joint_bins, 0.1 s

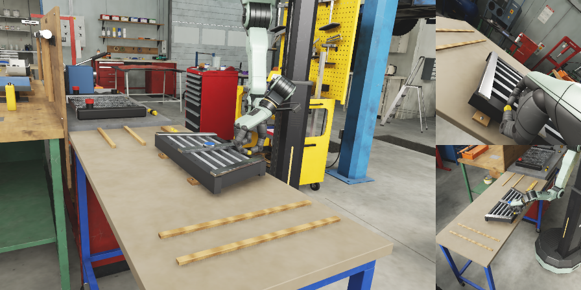R joints -99 14 103 -38 -96 58, 118 545 57, 6 6 -100, 86 50 9, 5, tips 22 38 127, 24 70 130, 8 54 76, -14 51 68. Torso joints 684. Base. Camera 206 1646 398, 1 -96 -28, -100 -3 5

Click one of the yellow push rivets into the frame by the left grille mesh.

128 128 130 128 126 127 27 128 126 128 128 132 128 128 128 130 128 127 130 128 128 128 128
